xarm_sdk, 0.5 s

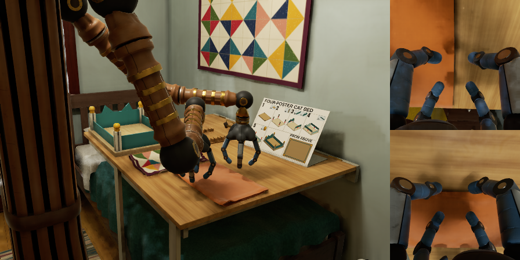R 465 -35 73, 0 0 -100, 67 75 0, 73, tips 0 -46 179, 46 0 179, 0 46 179, -46 0 179. L 720 -21 74, 0 0 -100, 67 75 0, 74, tips 0 46 179, 47 0 179, 0 -47 179, -46 0 179. Base. Camera -214 -1116 645, 51 81 -29, 85 -53 2
right.set_servo_cartesian([465.0, -35.5, 73.2, 179.9, -0.1, 138.2])
right.set_gripper_position(318)
right.move_thumb(0.0, -46.3, 178.8)
right.move_index(46.5, 0.1, 179.0)
right.move_middle(0.1, 46.5, 178.9)
right.move_ring(-46.1, 0.0, 179.1)
left.set_servo_cartesian([720.4, -20.9, 74.3, 179.9, -0.1, 138.2])
left.set_gripper_position(320)
left.move_thumb(0.0, 46.4, 179.0)
left.move_index(46.7, -0.1, 178.8)
left.move_middle(0.0, -46.8, 179.0)
left.move_ring(-46.4, 0.1, 179.0)
base.move(0.0, 0.0, 0.0)

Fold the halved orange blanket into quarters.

right.set_servo_cartesian([465.2, -33.4, 33.4, 180.0, -0.1, 138.2])
right.set_gripper_position(319)
right.move_thumb(0.0, -46.2, 178.8)
right.move_index(46.6, 0.1, 179.0)
right.move_middle(0.1, 46.6, 178.8)
right.move_ring(-46.5, 0.0, 179.0)
left.set_servo_cartesian([713.9, -20.8, 33.3, 179.9, 0.0, 138.2])
left.set_gripper_position(322)
left.move_thumb(0.0, 46.8, 179.0)
left.move_index(46.8, 0.0, 178.7)
left.move_middle(0.0, -46.9, 178.9)
left.move_ring(-46.5, 0.1, 178.9)
